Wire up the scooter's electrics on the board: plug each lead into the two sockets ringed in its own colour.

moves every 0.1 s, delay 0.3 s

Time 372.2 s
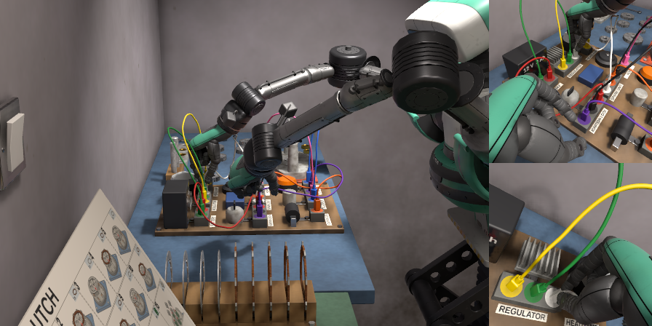C517 R471628653498600500402498522000t516538624i516553625m506544564r490541557l478541551e562571701 L507615594541576551579499438011t515472624i516434625m506456574r490459566l479461559e561541505

hold
R501509500500500499500t501519492i504481491r500500501
R501504500500500500500t500508497i501494497m500499504r500498503l500500502
R501502500t499495500i499507500m500499509r500497506l501497505
R501499501t499490500i499512500m500499506r500498508l501497507
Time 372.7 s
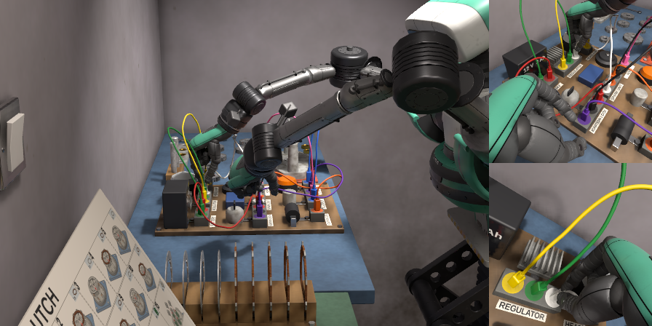C517 R471628653497600500402498517000t516538624i517552625m506545563r490543556l478542551e562571702 L507615594541576551579499438011t515472624i516434625m506456574r490459566l479461559e561541505

R502491500t499489501i498514501m500500503
R503482499500501500500i498512501m500500502r500501503l500500504
R505472498500505500500t500498500i499503500r500500502
R506466498500510499500i500499500m500500502
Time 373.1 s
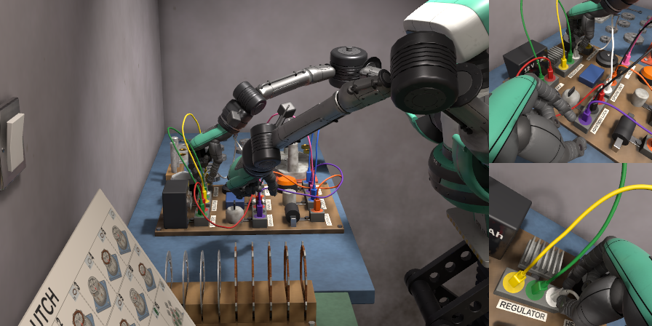C517 R471628653497600500402498517005t515532624i516561625m506544570r490540564l479539557e563572703 L506615594541576551579499439011t515472624i516434625m506456574r490459566l479461559e561541505

R506461498500514498500t500501500m500500502e497481493
R507458499500516498500e496480490
R507455501500514499500i500499500e498478490
R508453503500511499500
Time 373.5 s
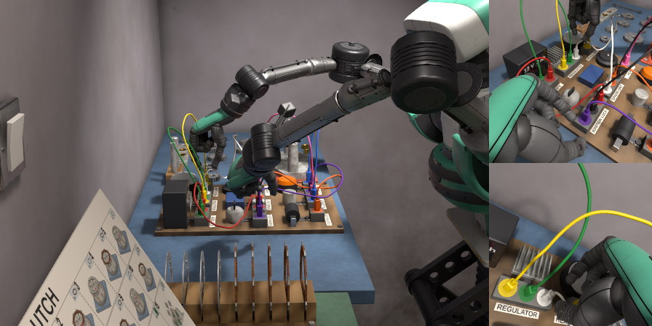C517 R473618652498600500403498524012t515528624i515567625m507544572r490540566l478539560e563568702 L506615594541576551579499438011t515472624i516434625m506456574r490459566l479461559e561541505

R508453505
R507452506
R505456506
R504463505
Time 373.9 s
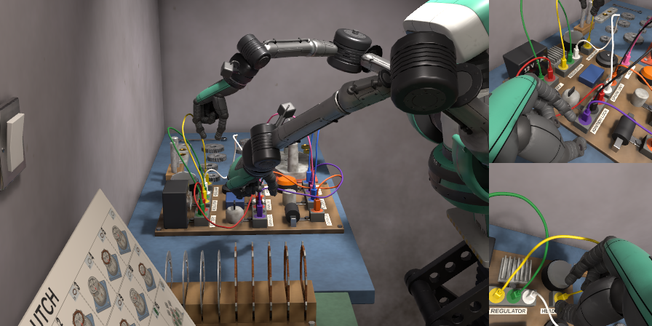C517 R476598653499600499410500543011t515528624i515566625m507543574r490540566l478539560e563560699 L506615594541576551579499438011t515472624i516434625m506456574r490459566l479461559e561541505

R503472504
R502479503e503490497
R501489502
R501496501
